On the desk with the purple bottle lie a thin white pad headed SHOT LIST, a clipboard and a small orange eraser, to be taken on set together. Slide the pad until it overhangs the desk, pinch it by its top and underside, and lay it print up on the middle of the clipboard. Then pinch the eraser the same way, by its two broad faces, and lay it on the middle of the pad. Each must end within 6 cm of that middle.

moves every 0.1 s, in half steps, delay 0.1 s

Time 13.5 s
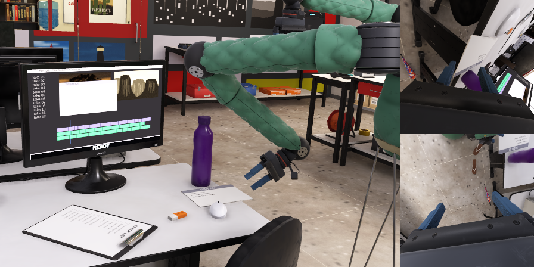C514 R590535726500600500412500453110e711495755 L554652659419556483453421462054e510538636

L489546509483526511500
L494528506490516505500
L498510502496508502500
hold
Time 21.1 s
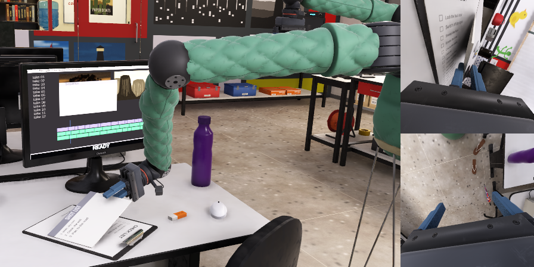C514 R589535726500600500412500453110e712496755 L439642585436531430487405470018e491531539

L504504500508500499500
L502512500514500495521
L502520498523500490500
L504524500531500486504
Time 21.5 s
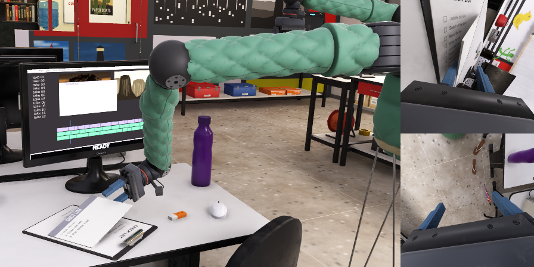C514 R589535726500600500412500453110e712496755 L439645585437538433484408463053e492530536

L505518508537500485500
L511510519539500483500
L514502525533500486500
L514500527525500490500
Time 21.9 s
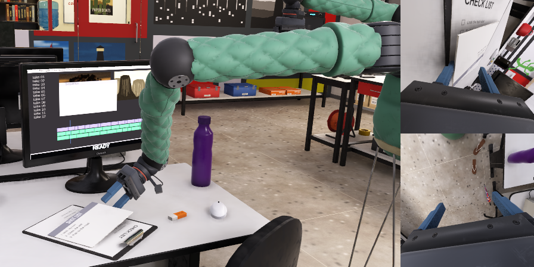C514 R589535726500600500412500453110e712496755 L441649588443562446474424440056e494528526

L512498523513502493500
L509496517
L505496508502500500500
hold
